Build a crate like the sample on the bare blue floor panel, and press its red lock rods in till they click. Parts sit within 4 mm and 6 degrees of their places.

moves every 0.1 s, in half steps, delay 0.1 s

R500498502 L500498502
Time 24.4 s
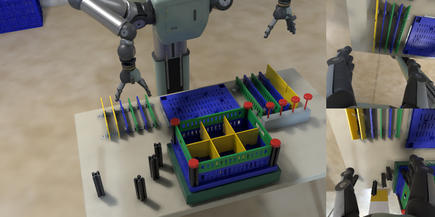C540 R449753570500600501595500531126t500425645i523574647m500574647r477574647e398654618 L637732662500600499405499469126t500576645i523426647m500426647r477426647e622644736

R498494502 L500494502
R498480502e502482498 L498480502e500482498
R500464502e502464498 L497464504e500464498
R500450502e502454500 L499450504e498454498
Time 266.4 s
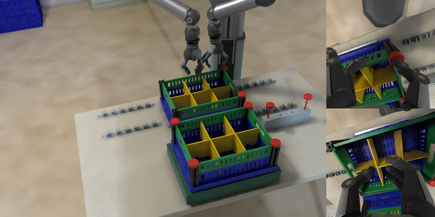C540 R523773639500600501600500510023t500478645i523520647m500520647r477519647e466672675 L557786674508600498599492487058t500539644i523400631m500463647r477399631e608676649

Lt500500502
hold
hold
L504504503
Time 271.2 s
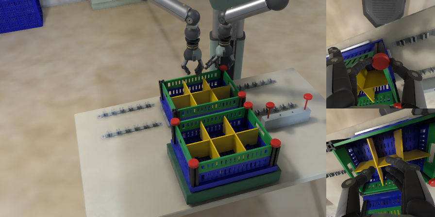C540 R523772639500600500600500510023t500478645i523520647m500520647r477519647e466671675 L567790672500600500599500487034t500527644i523406636m500476646r477403634e622679644

Li500503502r500507505
Lm500554464
L502496502i500501500r500505503
L502492500
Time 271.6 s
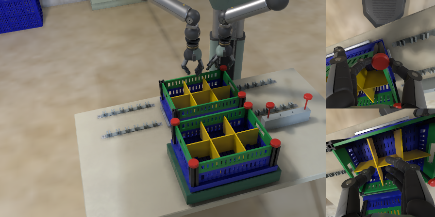C540 R523772639500600500600500510023t500478645i523520647m500520647r477519647e466671675 L567790672500600500599500487033t500526644i523413641m500475646r477410639e622679644

L498494500501500496500r500504502
L496496499501500494500r500504502
L496500499501500496500r500504502
L498504498500500498500r500505502
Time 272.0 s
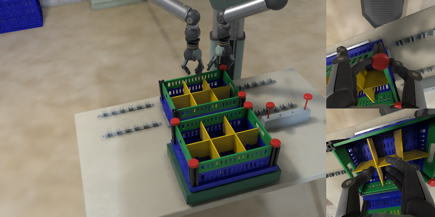C540 R523772639500600500600500510023t500478645i523520647m500520647r477519647e466671675 L567789672503600501599497486033t500527644i523416643m500476646r477415642e621678644

L498506500
L500498502r500504502
hold
hold
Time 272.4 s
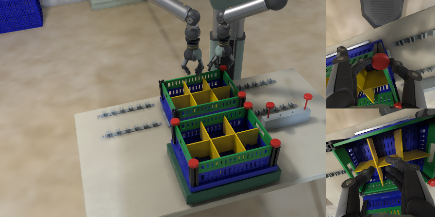C540 R523772639500600500600500510023t500478645i523520647m500520647r477519647e466671675 L567789672503600501599497486033t500526644i523416643m500476646r477421644e621678644

hold
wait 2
L498498498
L496500497
L496504499
